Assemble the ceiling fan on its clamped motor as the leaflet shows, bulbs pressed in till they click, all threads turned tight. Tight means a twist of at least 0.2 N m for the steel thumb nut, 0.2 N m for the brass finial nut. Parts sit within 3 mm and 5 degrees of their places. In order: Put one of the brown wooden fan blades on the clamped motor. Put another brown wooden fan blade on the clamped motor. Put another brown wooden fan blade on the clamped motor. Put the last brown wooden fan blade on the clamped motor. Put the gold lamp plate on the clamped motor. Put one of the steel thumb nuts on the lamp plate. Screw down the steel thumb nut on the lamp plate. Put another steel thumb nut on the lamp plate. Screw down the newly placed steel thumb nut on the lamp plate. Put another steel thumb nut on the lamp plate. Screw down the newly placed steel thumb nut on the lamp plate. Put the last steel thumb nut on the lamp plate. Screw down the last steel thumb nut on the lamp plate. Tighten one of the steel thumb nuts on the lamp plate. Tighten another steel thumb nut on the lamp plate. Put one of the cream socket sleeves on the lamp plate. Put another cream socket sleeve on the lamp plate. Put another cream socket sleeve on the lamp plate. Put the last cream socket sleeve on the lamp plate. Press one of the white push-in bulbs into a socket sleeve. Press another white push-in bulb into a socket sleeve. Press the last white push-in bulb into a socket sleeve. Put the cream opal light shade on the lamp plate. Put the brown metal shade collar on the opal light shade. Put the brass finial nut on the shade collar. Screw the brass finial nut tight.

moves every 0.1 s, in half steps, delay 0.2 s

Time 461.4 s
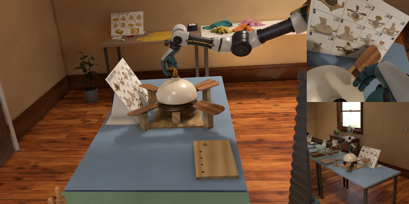C522 R514631668520597486422524558036t511524624i524574625m507574625r490540566l478539559e599591635

R477496472t510497500
R469496487t512503500
R467496499t511509500
R478496518t505513500
R492496526t500512499
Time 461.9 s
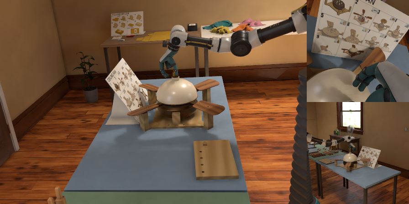C522 R510631662520597486422524557051t518508625i524574625m507574625r490540566l478539559e597590630

R508494524t498508499
R519492521t497504500
R527494515t496499500
R533496503t495496501
R531498488t495495501
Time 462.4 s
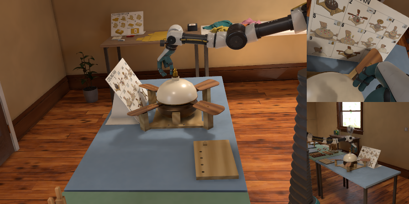C522 R509631669520597486422524557036t519523624i524574625m507574625r490540566l478539559e592581628

R528498477t497493501
R516496468t500492501
R506496464t503491501
R491496466t506492501
R478496474t510496501
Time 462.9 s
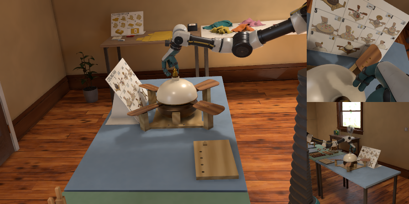C522 R515631667520597486422524557039t508521624i524574625m507574625r490540566l478539559e600593635

R469496487t512502501
R467496499t512509500
R478496515t507514500
R491496524t501514499
R506494525t498509499
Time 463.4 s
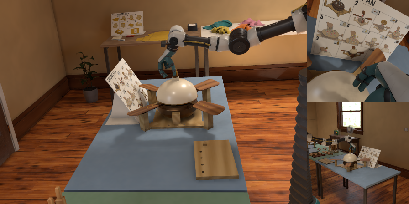C522 R509631663520597486422524557047t520512625i524574625m507574625r490540566l478539559e595587628

R519492521t496505499
R529494513t495499500
R531496502t495497501
R531498488t496494501
R528498477t498492501
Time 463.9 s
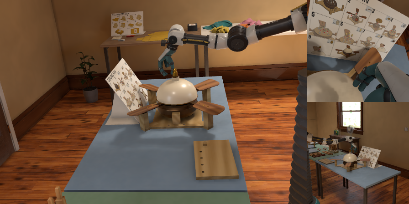C522 R510631669519597486422524557034t517525623i524574625m507574625r490540566l478539559e594584630

R516498468t501491501
R505496466t503490501
R491496466t506492501
R478496471t510496501
R470496485t512502501
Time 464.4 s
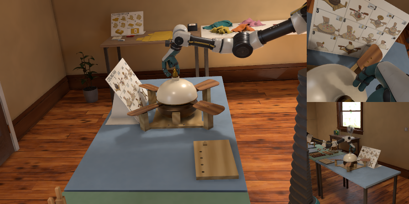C522 R515631665520597486422524557043t507516624i524574625m507574625r490540566l478539559e600593635

R467496499t511509500
R476496516t506513500
R491496524t501513499
R506494525t498509499
R519494524t497506499
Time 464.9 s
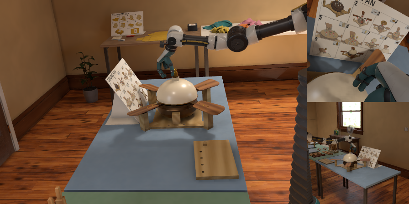C522 R507631664520597485422525557043t521516625i524574625m507574625r490540566l478539559e593583627

R527494515t495500500
R534494502t496497501
R531496488t497495501
R528498477t498493501
R518498467t501492501
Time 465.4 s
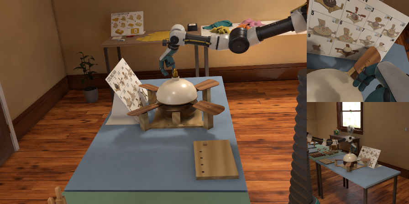C522 R512631670519597486422524558034t515525624i524574625m507574625r490540566l478539559e596587632

R506496462t503491501
R489496465t506491501
R477496472t510496501
R469496487t511502501
R469496501t510509500
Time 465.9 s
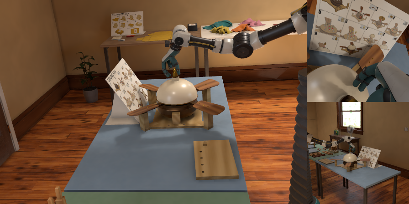C522 R514631664520597486422524557049t508510624i524574625m507574625r490540566l478539559e600594634

R479496516t504511500
R492496526t500510499
R508494527t498507499
R520494522t497504499
R529496513t496500500
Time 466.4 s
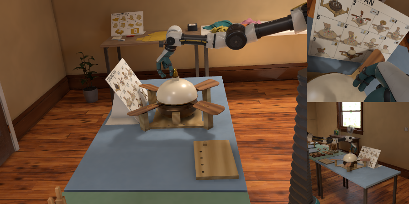C522 R507632666520597485422525557039t520520624i524574625m507574625r490540566l478539559e592580626

R533496503t496497501
R532496489t496495501
R529496475t497493501
R518498467t500491501
R508498463t503490501
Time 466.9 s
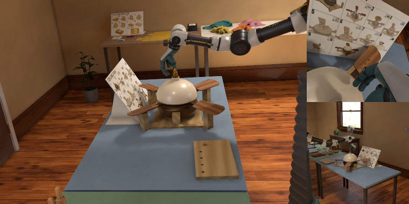C522 R513631669520597486422524558034t513525624i524574625m507574625r490540566l478539559e598589633

R505496463t506492501
R512496467499498501500t509496501
R514492480504480507500t507500500
R514490491509460514500t501503500
R511486497509446520500t499504500
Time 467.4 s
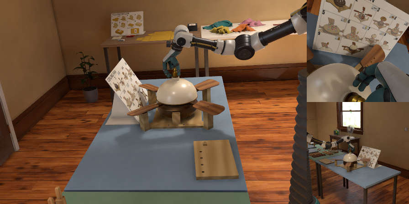C522 R516631661519597486420523556045t515514625i524574625m507574625r490540566l478539559e603596636

R511486497506444522500t498504500
R510484493503444523500
R510486490502446521500
R507488493500464514500
R504492496499486507500
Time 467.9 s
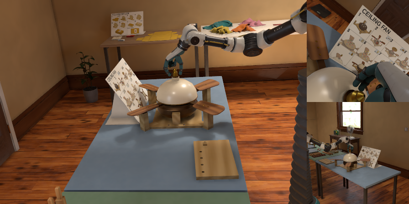C522 R517629661505600500401505513041t515519625i524574625m507574625r490540566l478539559e617598652

hold
hold
R500496500500500500500
R503496500
Rt500505500i500496500m499495500
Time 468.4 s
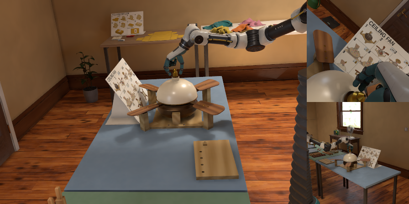C522 R518628660500600500400500502040t515519625i524574625m507574625r490540566l478539559e622595659

hold
Rt500505500i500496501m500495500
Rt500505500i500496501m500495500
Rt500505500i500495500m500495500
Rt500505500i500493500m500495500
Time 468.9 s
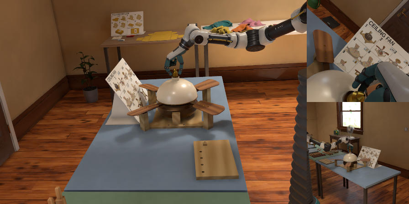C522 R518628660500600500400500502031t515524625i524570626m506568625r490540566l478539559e622595659

Rt500505500i500493500m500495500
Rt500505500i500494500m500499500
Rt500500499i500493499
Rt500500499i500493499
Rt500508498i499496499m500495498
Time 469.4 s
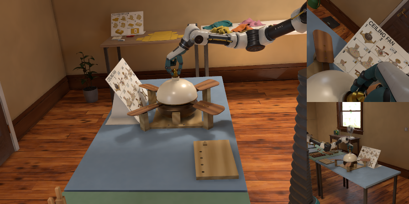C522 R518628660500600500400500502019t515529625i524561626m506564626r490540566l478539559e622595659

Rt502521494i498492497m500490496r500500498l501500498
Rt502527491i497490496m499488495r500500497
Ri498489496m499488495l501501497
R501496501500510500500t502525491r500500497
R501498501500530500500i498488495m500487495r500500497l500500498
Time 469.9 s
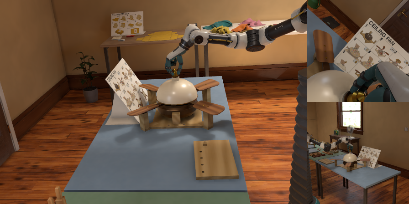C522 R518628660500600500400500502016t515531624i524559626m506563625r490540564l479540558e622595659

R501498501500546500500t503527490i498487495m500486494r500500497l500500498
R501498501500554500500t504530488i497486494m499485493r500500497l500500498
R501498501501556499500t505533486i497486494m499483492r500500497l500501498
R501498501501556499500l500501498
R503498503503556500500r500501498l500501498
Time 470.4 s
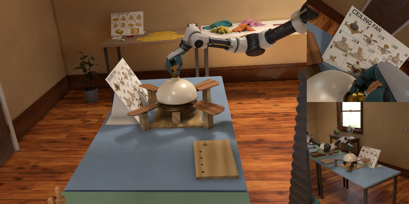C522 R517628660500600499406500534015t514531624i524558625m506563625r490540560l479540554e620599655

R503498503501556501500
R504496501500556500500
R506496503501556499500t509533486r499501499l500500499
R506496503501548499500
R506496503501534499500
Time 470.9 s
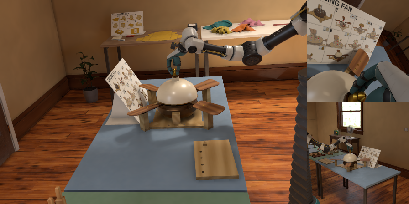C522 R517628660499600499434500575014t510531624i524557625m507564625r490541557l478541552e612606640

R506496503501524499500t512533486i497488495m498481491r500501499
R507496504501520499500
R507496501500520500500t514533485r500501499
R509496503500520500500
R509496503500520500500
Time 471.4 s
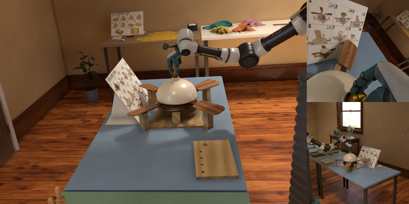C522 R517628660500600500455500589014t510531624i524556624m508565625r490542556l478541551e606605631

R507496501501520499500t515533486m498480491
R504496498500494500500
hold
Rt516533485m496479490
hold
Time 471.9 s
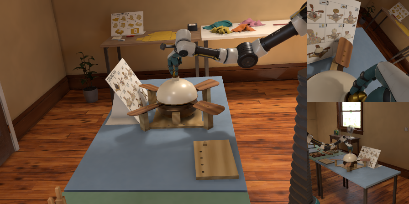C522 R517628660499600500461500592014t511532624i524557625m509565626r490543556l478541551e604604628

hold
R503496497t514533485m501481491
hold
hold
Ri496485494
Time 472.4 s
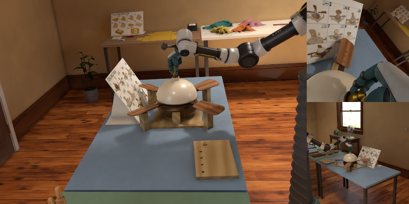C522 R517628660500600500460500592014t514532624i524558625m504564625r490543556l478541551e605605629

hold
R501496499500500500500
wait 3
Rt511528488i497487495m500484493
Rt505512497i499494498m500493498
Rt500499500i500501500m500501500
Rt500497500i500503500m500503500
Rt501496500i500505500m500505500
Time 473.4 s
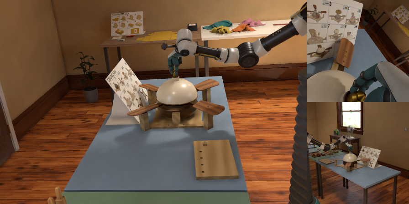C522 R517628660500600500460500591016t514531624i525559625m505564626r490543556l478541551e604605629

Rt501492500i500511500m500508500r500500503l500500502
Ri499510500m501507499r500499504l500499503
Rt501496500i499506500m501501499r500498507l501497504
Rt501500500m501498500l501498505
R504496498t500501500r500501504l500500503
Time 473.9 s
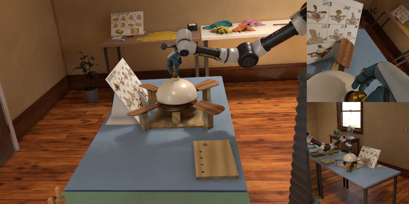C522 R517628660500600500460500592034t514522624i524570625m506573625r490542559l478541553e604604629

Rt500501500r500500502l500500503
Rm500499500r500500502
Rl501500502
hold
Rr500499501
hold
R506496500
hold
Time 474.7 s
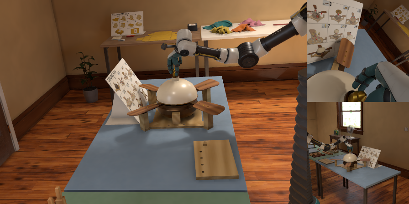C522 R517628660500600500460500592032t515523624i524570625m506570625r490540566l479539559e604605629

hold
hold
Rt500494500i500506500m500507500
hold
hold
Ri500502500
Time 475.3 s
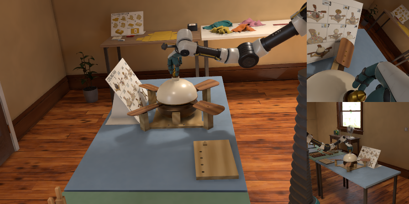C522 R517629660500600500460500592038t515521624i524573625m506574626r490540566l479540559e605605629

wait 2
R503486500
R501466499
R501444499
R504432498
R504432498
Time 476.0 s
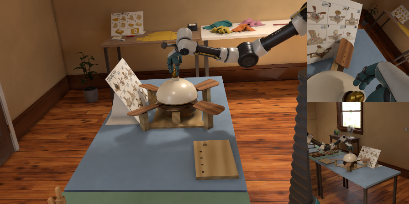C522 R517626660500600500460500592045t515517624i524577625m506577626r490540566l479540559e604604629

R503440500
R503454500
R504476498
hold
hold
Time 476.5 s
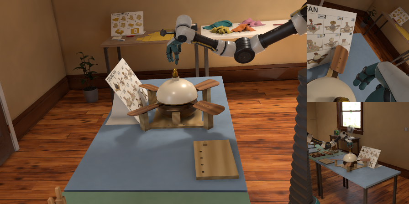C522 R517612660500600500460500592045t515517624i524577625m506577626r490540566l479540559e600598628

R503496500
hold
hold
hold
hold
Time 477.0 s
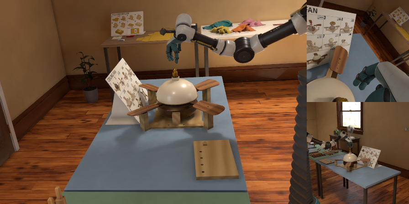C522 R517611660500600500460500592045t515517624i524577625m506577626r490540566l479540559e600598628

hold
hold
hold
hold
hold
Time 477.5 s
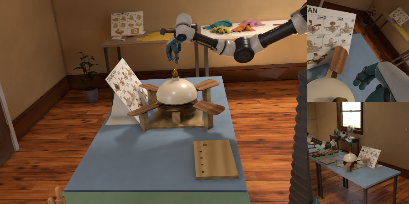C522 R517611660500600500460500592045t515517624i524577625m506577626r490540566l479540559e600598628

done
